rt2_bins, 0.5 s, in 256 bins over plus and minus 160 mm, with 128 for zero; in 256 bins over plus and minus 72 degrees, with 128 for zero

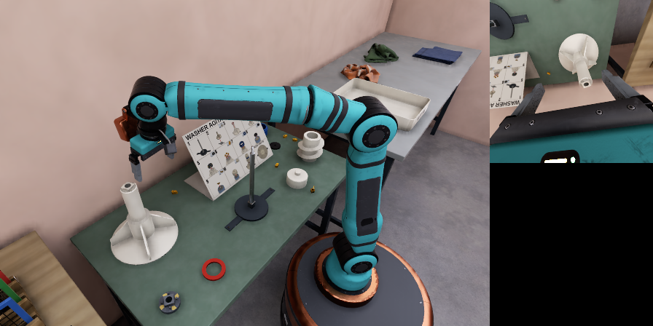R 607 412 382, 20 0 -98, 0 100 0, 110. Base. Camera 28 799 921, 44 -63 -64, -82 -57 0

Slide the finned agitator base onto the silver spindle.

0 202 149 76 128 125 128 0 128 128 128
